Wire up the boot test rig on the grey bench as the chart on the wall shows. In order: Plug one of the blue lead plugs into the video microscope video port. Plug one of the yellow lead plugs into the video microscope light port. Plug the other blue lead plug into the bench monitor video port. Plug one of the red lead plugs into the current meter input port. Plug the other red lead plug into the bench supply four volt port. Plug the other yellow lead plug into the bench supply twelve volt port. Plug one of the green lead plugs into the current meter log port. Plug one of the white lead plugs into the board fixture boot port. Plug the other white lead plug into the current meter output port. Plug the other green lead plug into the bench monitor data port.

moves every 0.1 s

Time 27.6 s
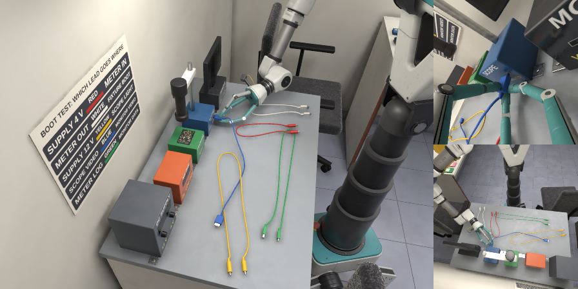C544 R501693485421523444517597517002t500486697i503502700m497502700e585598560

R490496502506501499500
R489495503507501499500
R489495503506501499500
R489496503502501500500
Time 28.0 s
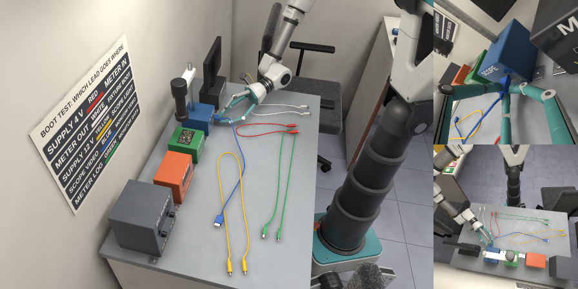C544 R501693485421528445518596523002t500487696i502503700m496503700e585596561

R489496503499501500500
R489497503
hold
hold
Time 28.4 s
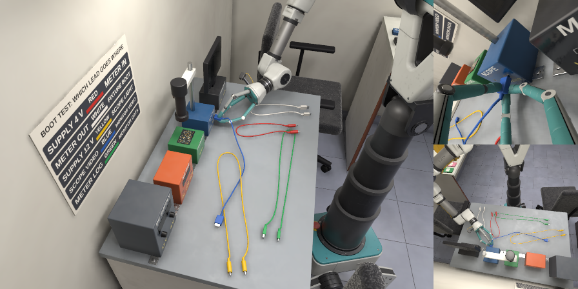C544 R500693485421528445518596522002t500487696i502503700m496503700e585596561

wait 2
R489496503
R488496503
R487496504501501501500
hold
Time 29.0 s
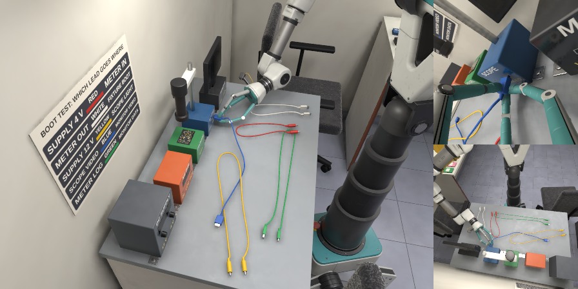C544 R500693485421528445518596522002t500487696i502504700m496503700e585596561

R487495504
R487495504501502500500
R487495504501502500500
hold
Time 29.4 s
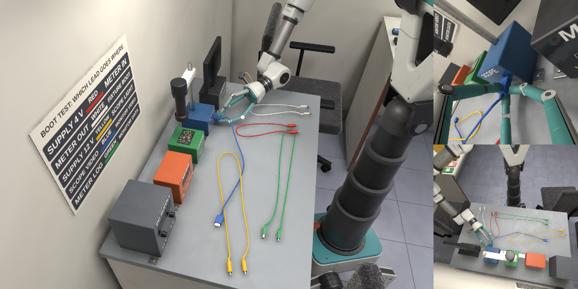C544 R499692485421528445518596523002t500487696i501504700m495503700e585595561

R490497502m553469460
hold
hold
R494498502499501501500
R498499501497501501500
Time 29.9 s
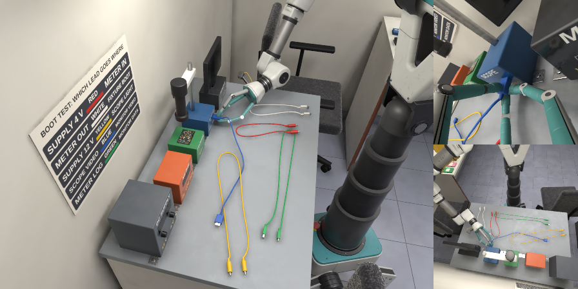C544 R499693485421529445518595524002t500487696i501504700m495503700e585595561

R501500500496501502500
R503500500495501502500
R503500500
hold
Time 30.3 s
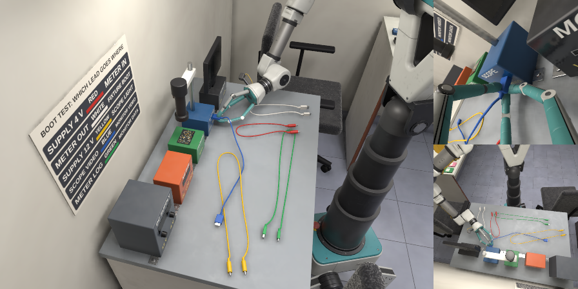C544 R500693485421525444517597519002t500487696i502503700m496503700e585597560

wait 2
Rt500529488i460475473m541476473
R502499500t500510497i485491493m515491493
Rt500499500i501500500m499500500
Rt500499500i501500500m499500500
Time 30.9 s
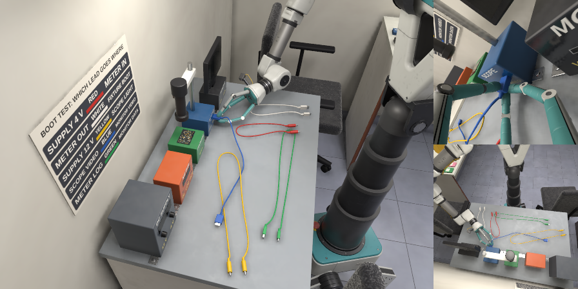C544 R500693485420524445517597518006t500484697i504504701m494504701e585597560

Rt500499500i501500500m499501500
Rt500499499i501500499m499501499
Rt500494500i505502499m495503499
Rt500486502i514507498m488506499
Ri518508498m488507499
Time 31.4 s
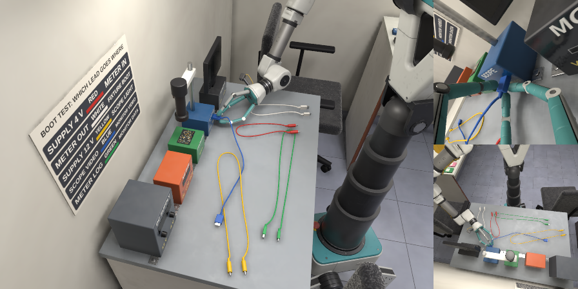C544 R500693485420524445517597518020t500476697i510507700m489507700e585597560

Rt500494502i511505499
R501499499t500501501i503501500m497502500
Rt500503501i499499501m499500500
R501500499501500500500t500504500
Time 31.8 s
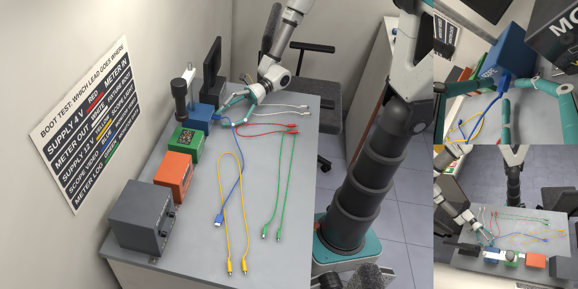C544 R500693485420524445517597518037t500471699i520512699m480512700e585597560

R503498499505500499500t500504500
R504497499510500497500t500504500
R506494501516501496500t500504500
R507493501520501494500
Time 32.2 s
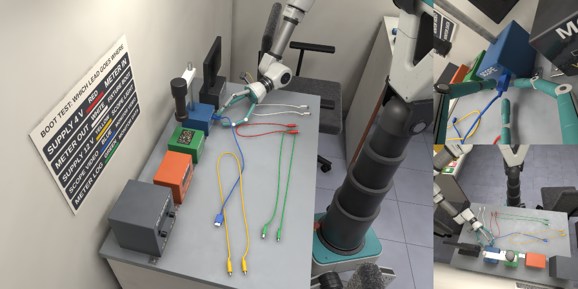C544 R501693486421531447519595526033t500476699i520511700m480511699e586595562

R509491502523500494500t500501500
R509490503524500493500
R509487503524499494500
R511484503523499494500
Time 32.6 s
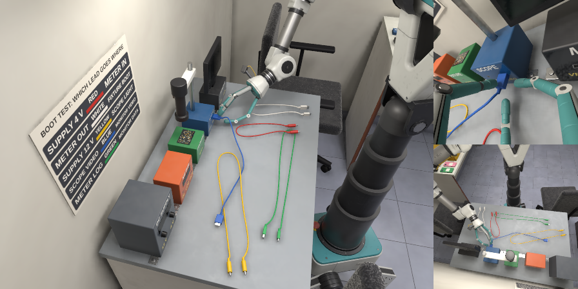C544 R503692488423549458526583549033t500477699i520511700m480511699e589587565

R515471500517496498500
R517459492511493502500
R515459474506488506500
R509466453504484509500
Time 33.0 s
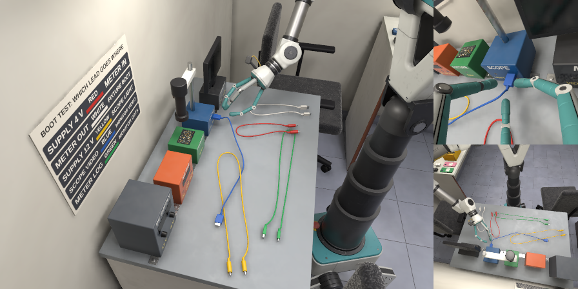C544 R508682487426555461523574563033t500477699i520511700m480511699e592577568

R504477437504481510500
R500483430504480511500
R500488429504479511500
R500490430505478511500
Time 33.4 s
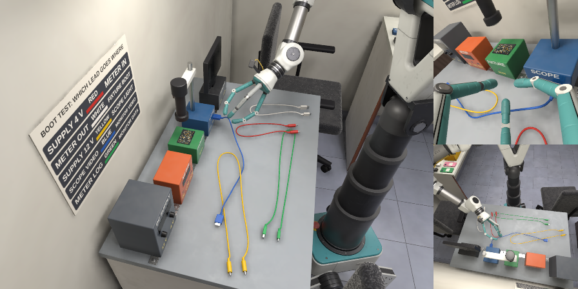C544 R509676466430549448500573569033t500477699i520511700m480511699e589584566

R500492431505477509500
R499493432506476508500e477526484
R499494434506476506500
R499494434506476505500
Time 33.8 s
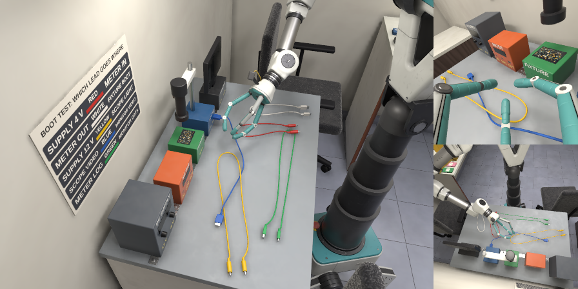C544 R509674444440547435476567570033t500477699i520511700m480511699e582594561

R500494434506476504500
R500494434506476503500
R499494434506475502500
R499495433506475502500
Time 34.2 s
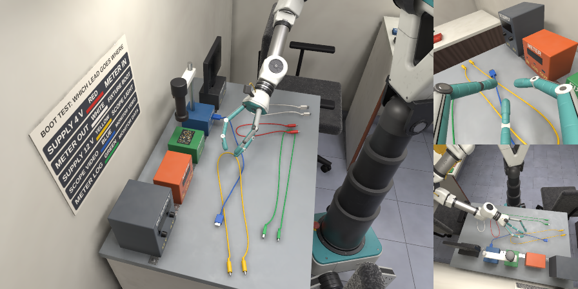C544 R510673423457549424455562565033t500477699i520511700m480511699e568598552

R499496432507476502500
R499497431508476502500
R499499429509477503500
R499501428510477504500
